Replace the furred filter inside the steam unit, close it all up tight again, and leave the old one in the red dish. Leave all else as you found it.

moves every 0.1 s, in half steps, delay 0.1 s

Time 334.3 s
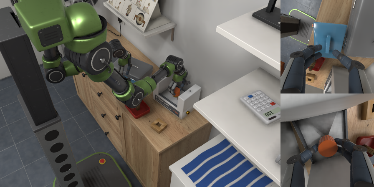C545 R548782534490599494420489441036t500473645i512526646m488526646e483716461 L472770560496600495559506580027t500522646i512479647m488479647e384726517

hold
hold
hold
R499502499500520500500
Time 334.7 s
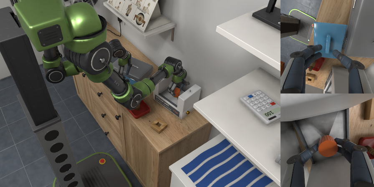C545 R548782534492600495420491440036t500473645i512526646m488526646e483716461 L472770560496600495559506580027t500522646i512479647m488479647e384726517

R499502499500546500500
R500502497500580500500
R500502497499610501500
R500502497499630501500
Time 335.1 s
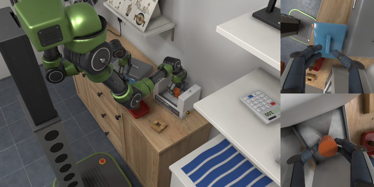C545 R548782534491600498407491463036t500473645i512526646m488526646e483716463 L472770560496600495559506580027t500522646i512479647m488479647e384726517

R500502497497640500500
R499502496497642500500
R499502496497644500500
R499502496499644501500
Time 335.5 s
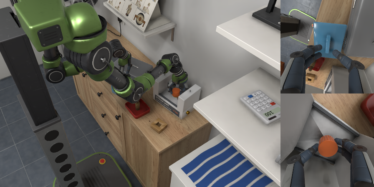C545 R548782534492600504407491536036t500473645i512526646m488526646e486711471 L472770560496600495559506580027t500522646i512479647m488479647e384726517

R497502497499644501500
R497502497499644501500
R497500497499644501500
R496500499500644503500
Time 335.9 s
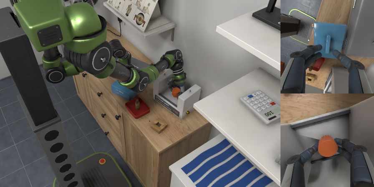C545 R548783534496600509452491587036t500473645i512526646m488526646e492704477 L472770560496600495559506580027t500522646i512479647m488479647e384726517

R496502499500644503500
R496502499500644503500
R494500500500644503500
R494500500501644501500
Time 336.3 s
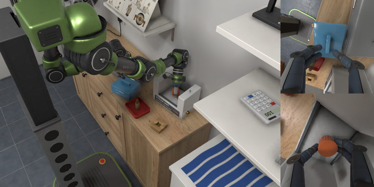C545 R548783534504600508537491592036t500472645i512525646m488525646e502693484 L472770560496600495559506580027t500522646i512479647m488479647e384726517

R496500501501644501500
R496500501501644501500
R497500503501644501500
R497500503501644501500
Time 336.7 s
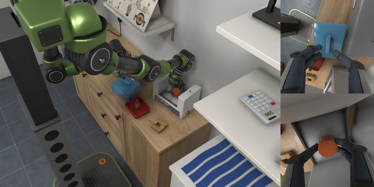C545 R548783534509600503592491538036t500472645i512525646m488525646e503696479 L472770560496600495559506580027t500522646i512479647m488479647e384726517

R497500503503644500500
R497500503503644500500
R500500503503646500500
R500500503503646500500
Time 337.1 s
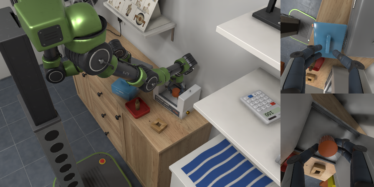C545 R548783534509600497595491471036t500473645i512526646m488526646e500703472 L472770560496600495559506580027t500522646i512479647m488479647e384726517

R500500503503644500500
R500500503503644500500
R501500501501644499500
R501500501501642499500
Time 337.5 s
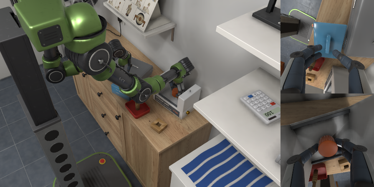C545 R548783534503600492537491407036t500473645i512526646m488526646e490713463 L472770560496600495559506580027t500522646i512479647m488479647e384726517

R501500501501636499500
R501500501501616499500
R501500501501590499500
R501500501501554499500
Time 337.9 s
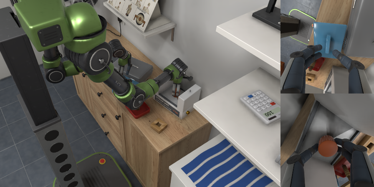C545 R548783534497600492473491404036t500473645i512526646m488526646e485716460 L472770560496600495559506580027t500522646i512479647m488479647e384726517

hold
hold
hold
Rt500531488m500472488
